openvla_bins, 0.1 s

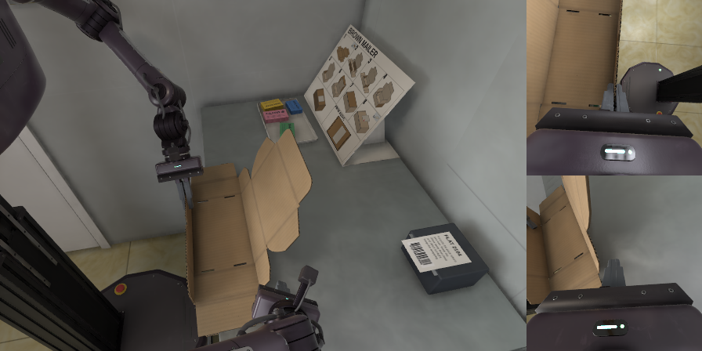R 37 235 639, -2 -4 100, 95 30 3, 0. L -199 76 807, 16 97 19, -98 18 -9, 3. Base. Camera 1456, -2 -70 -71

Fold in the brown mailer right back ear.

122 124 133 128 131 134 0 128 128 128 128 128 128 0 128 128 128
